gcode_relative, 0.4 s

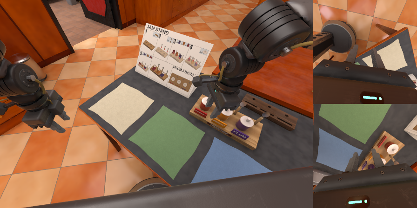R 370 -243 192, 0 0 -100, 100 -3 0, 40. L 388 297 171, 0 0 -100, 100 -3 0, 40. Base. Head -7 53. Camera 124 -9 585, 60 -7 -80, -12 -99 0

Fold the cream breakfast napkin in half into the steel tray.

T1 G91 G1 X5.4 Y10.7 Z-2.2
T2 G91 G1 X6.8 Y-2.5 Z-2.5 A0.0 B0.0 C-1.0 S39.9
M100 (base) 0.0 0.0 0.1
